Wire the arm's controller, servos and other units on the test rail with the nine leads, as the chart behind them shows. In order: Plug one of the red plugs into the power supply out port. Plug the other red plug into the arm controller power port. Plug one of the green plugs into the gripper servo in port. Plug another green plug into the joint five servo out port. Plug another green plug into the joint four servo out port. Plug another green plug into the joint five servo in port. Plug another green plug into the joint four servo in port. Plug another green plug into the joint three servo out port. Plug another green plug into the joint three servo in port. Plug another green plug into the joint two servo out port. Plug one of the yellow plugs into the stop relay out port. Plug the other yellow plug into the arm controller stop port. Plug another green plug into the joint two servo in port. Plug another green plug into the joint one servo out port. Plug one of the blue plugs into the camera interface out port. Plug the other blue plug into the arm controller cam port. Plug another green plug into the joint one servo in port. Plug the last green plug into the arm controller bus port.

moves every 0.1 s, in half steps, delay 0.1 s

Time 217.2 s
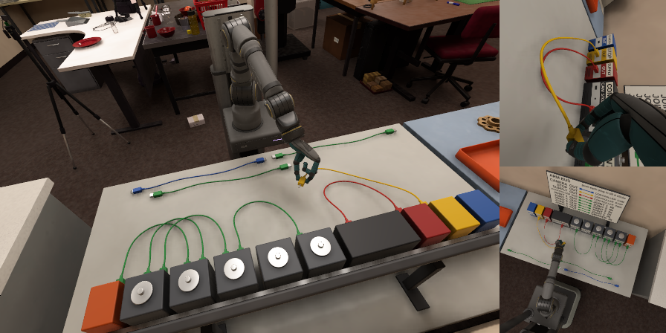C546 R526631360477586455589500455006t513525604i513551606m506537555e483562458

B526520500
B537528500
B540531500
B537529500
B529522500
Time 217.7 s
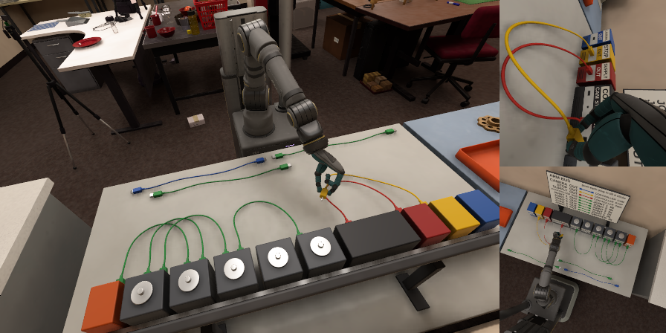C546 R541631347477586455589500455006t512525604i513551606m506537555e496562447

B516512500
hold
hold
hold
hold
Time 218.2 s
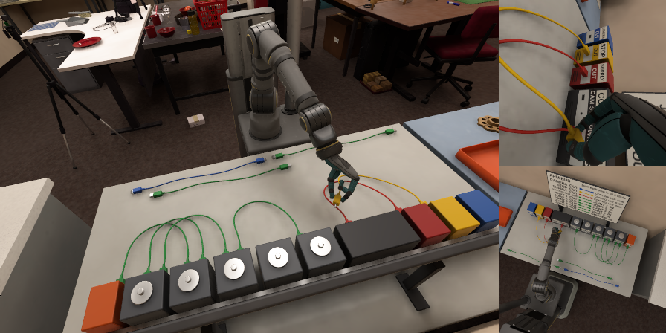C546 R546630342477586455589500455006t512525604i513551606m506537555e503562440

hold
R515500502500478500500
R533502504500456500500
R547506500500438500500
R549514493500434500500
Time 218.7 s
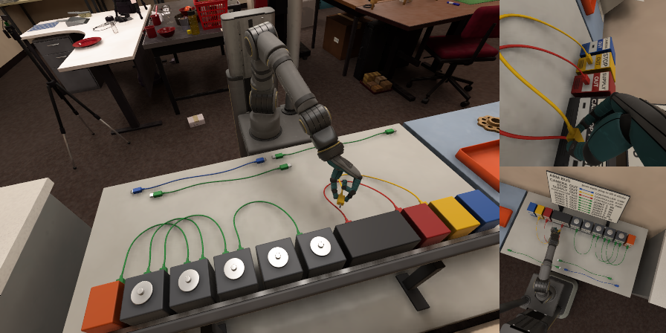C546 R550631343484586452595500468006t512525604i513551606m506537555e501563439

R542524481498432499500t501506499i500495498
R529534471498434499500t502507499i501494498
R517538468498444499500t502508498i501493498m500501499
R509534470500456500500t501509498i501491498m500501498
R505524477500474500500t501509497i501490497
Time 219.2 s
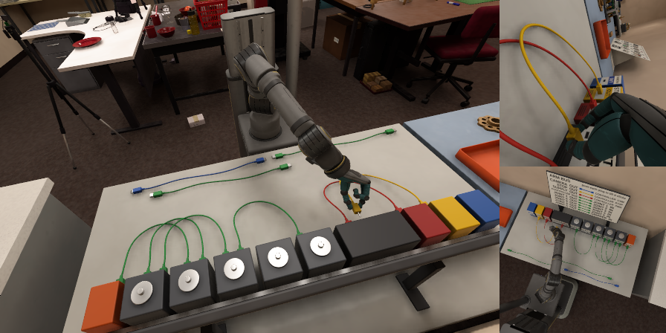C546 R558637338506586449599500513006t513526604i513551605m506537555e493572423

R504512482t501510497
Rm500500499
Rt500506499i501493498
Rt500503499i501496499m500500501
R498498499t500504499
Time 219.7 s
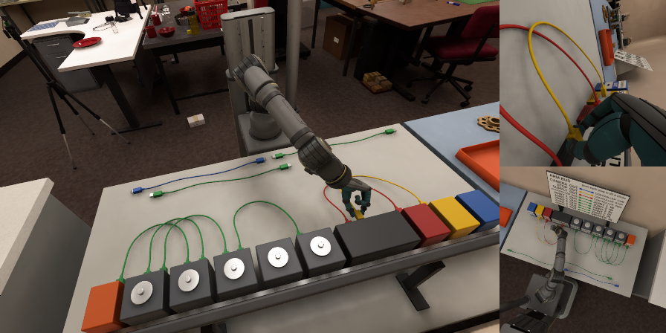C546 R559639335511586450598500522006t513525604i513551606m506538553e492577417

Rm500499502
hold
R499498497503498499500
R501498494506498499500
R505498491510496499500
R505498491513496498500
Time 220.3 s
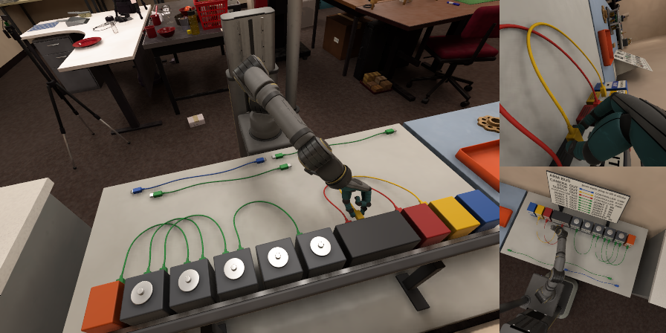C546 R559639335511587451598500522006t513525604i513551606m506537555e493578416

R504498490
R504498490506498499500
R501500491
R501500491
R501500491
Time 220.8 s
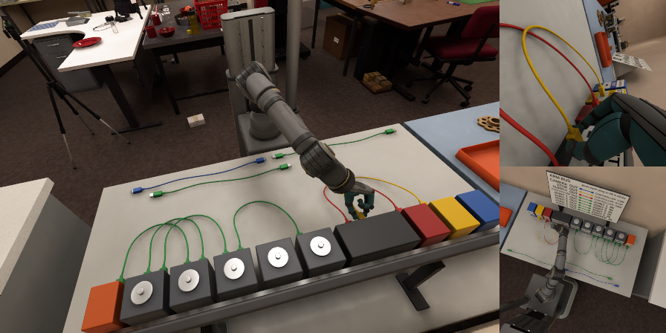C546 R560639333513589457597498524006t513525604i513551606m506537555e494581413

R502498489
hold
hold
Rt499506498i500495498m500500501
Rt499507498i500494498m500501500
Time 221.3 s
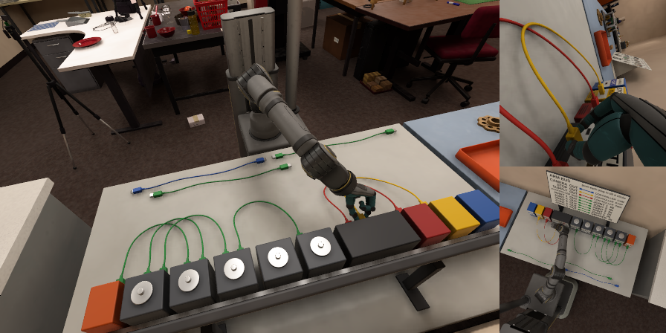C546 R560639332513589457597498524006t514525604i514551606m506537555e495582412

Rt500508498i501493498m500501499
Rt500508498i502491497
Rt500513496i502487495
Rt501523491i504477489
R499500497t503533483i506468481
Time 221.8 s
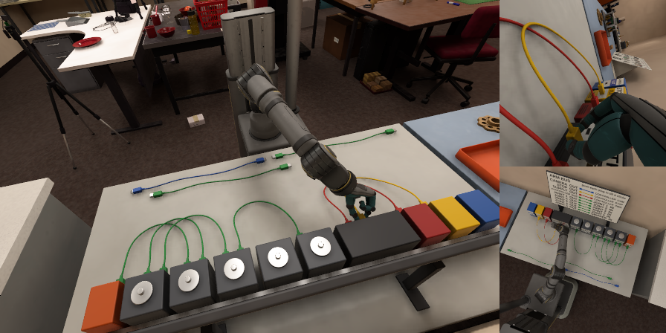C546 R560639332513589457597498524006t514526604i514550605m506538554e495582412

R500500493500498500500t503533482m500500499
R497500489501494503500t503533482i507468481
R498500485501492503500
R496500483499492502500t503532483
R497502482499490502500
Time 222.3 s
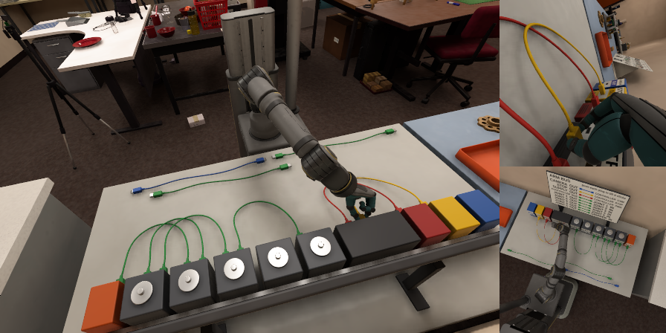C546 R560639331513590457596499527004t514528603i513550605m506538553e496583410

R495502481499490502500
R495502478499492502500
R494502475498494499500
R494502475
R495502474i507466480m500500499
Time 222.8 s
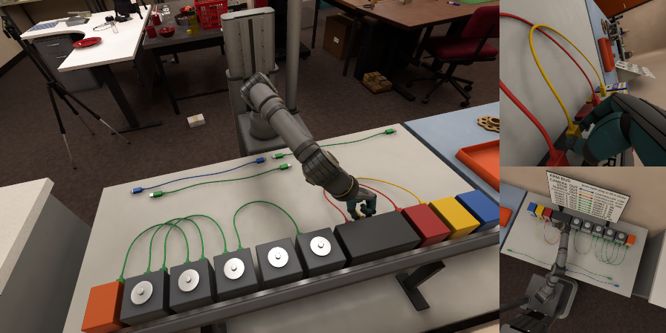C546 R560639329515590459594499533003t516528603i514551605m506538553e497587407

R498502480499506502500
R500502481499512502500
R500502484497512501500
R498502485
hold
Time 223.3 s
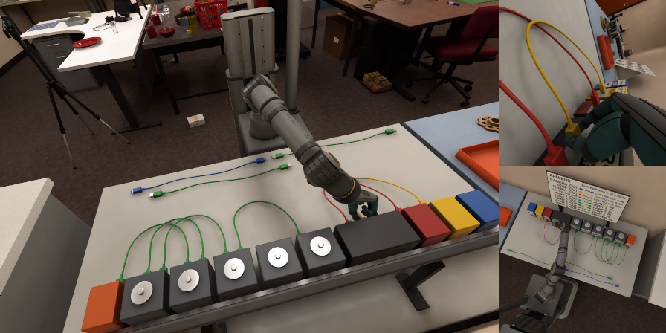C546 R560639328514590458595499531003t518529603i513551606m506538552e498588407

hold
hold
R497500493t499516494i503481492
R495494504500504500500t499500500i500499500
R490480517504510500500t500499500i500501500
R477464533511518502500t500499500i500501500
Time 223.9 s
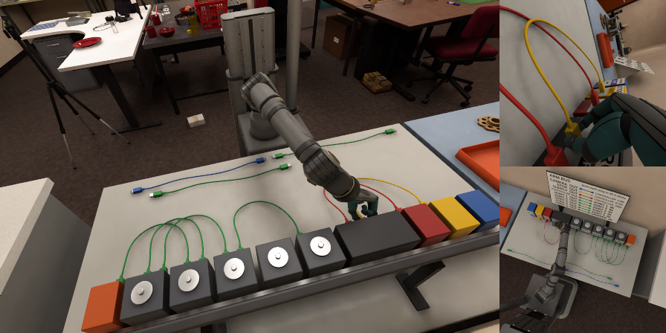C546 R560638328513590458596500529005t518528603i514554606m506538552e497587408

R450456547521534504500t500498499i500500499
R420460554532548505500t500497500i500500499
R393474552541560502500t498493501i500505500m500499504
R377486547545564499500t496494501i499505500m500498506
R368494543545564495500t496495501m500498506
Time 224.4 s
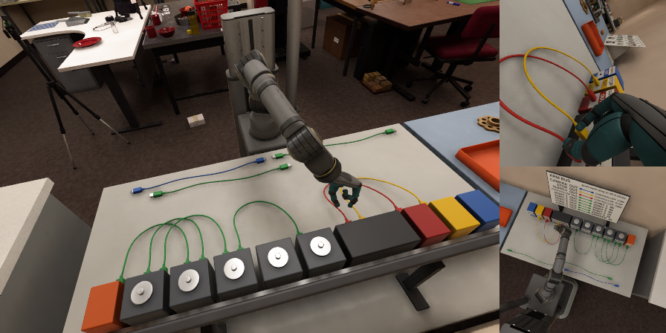C546 R546631338501596473600499500011t517524604i513557606m506537555e494575419

R366498542545564492500t496497501m499500505
R364498541543564487500m499501504
R363500540543564484500
R363500540540564480500i500499500
R362502542538564476500
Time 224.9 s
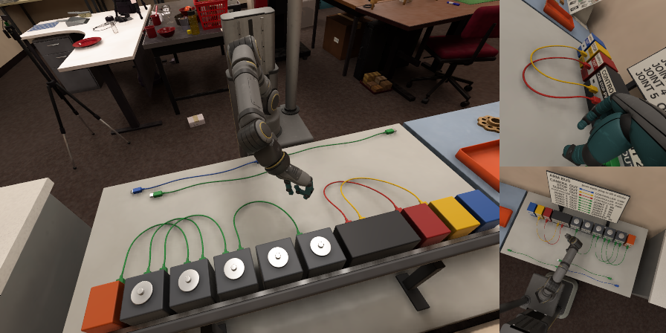C546 R518631348504600504589498454016t513519605i513560605m505536561e488568431

R362502542536566473500m500500501
R361502544533566469500
R363502543530564467500
R371502543526564465500
R385502538521564461500
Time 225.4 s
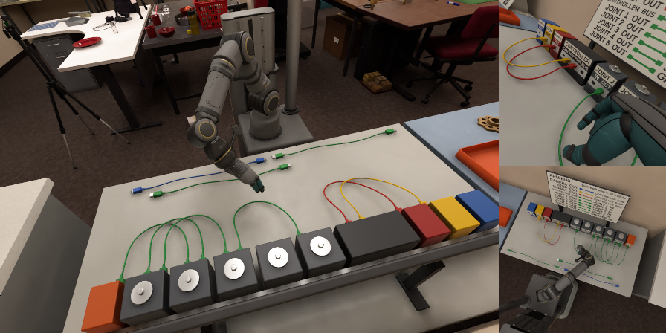C546 R489631357531593520557498418016t513519605i513559605m505536562e483566438

R405502533519560462500
R438502521512544472500
hold
hold
R498500499
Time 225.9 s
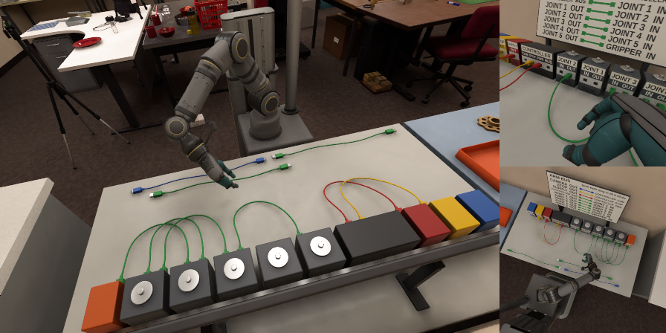C546 R475631362555582514526499403016t513519605i513559605m505536562e478566441

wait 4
R503500499
hold
hold
R501500498
hold
hold
B498503500
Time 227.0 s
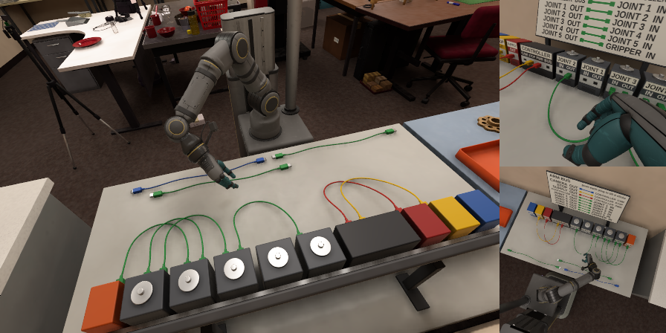C546 R475631362555582514526499403016t513519605i513559605m505536562e478566441

B493513500
B487527500
R505498503 B480540500
B476548499
B474552499
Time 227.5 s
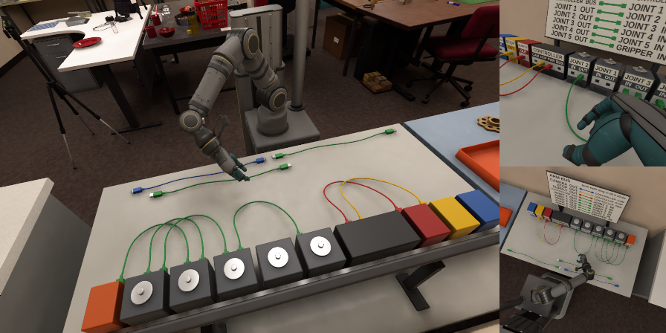C546 R486632370555582515526499403016t513519605i513559605m505536562e487566448

B474551500
B476546500
B481537500
B488524500
B495510500
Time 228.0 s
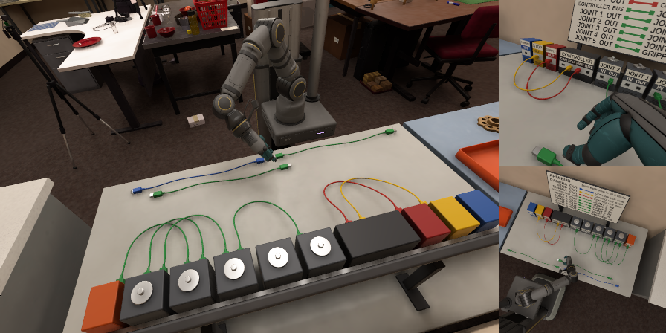C546 R506631387555582514526499403016t513519605i513559605m505536562e508566466

hold
hold
hold
R502504501
R508526502
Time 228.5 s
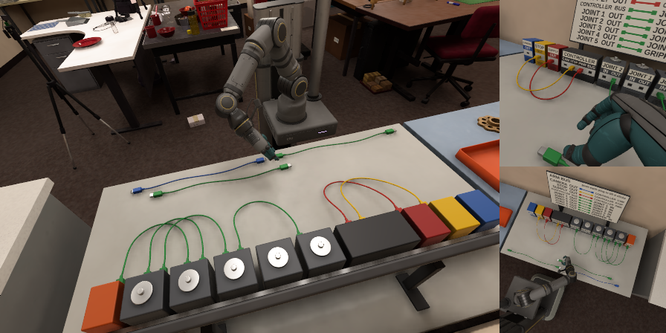C546 R507631388555582514526499403016t513519605i513559605m505536562e511566467

R516550505
R524572507
R527580510
R525574508
R521558508
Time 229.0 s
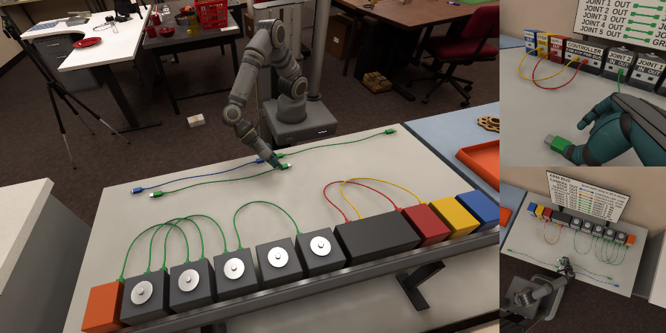C546 R511643389556582514526499403016t513519605i513559605m505536562e509567466

R514534504
R506516501
hold
hold
R500504500t500504500i500497500
R502506501t499506500i500494500
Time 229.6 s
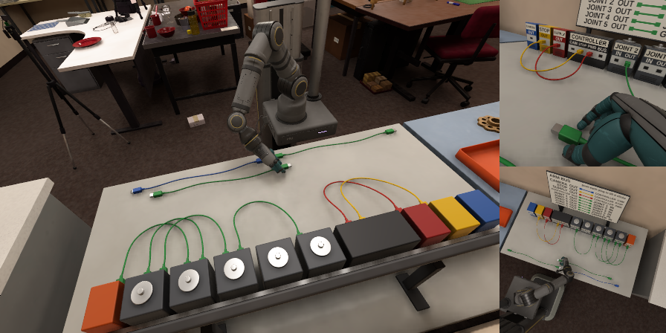C546 R513649390555582514526499403015t513519605i513559605m505536562e508568465

Rt499506500
Rt499506500i500494500
Rt498506500i500494500
R501502498t498506499i500493499
R500484500t498503499
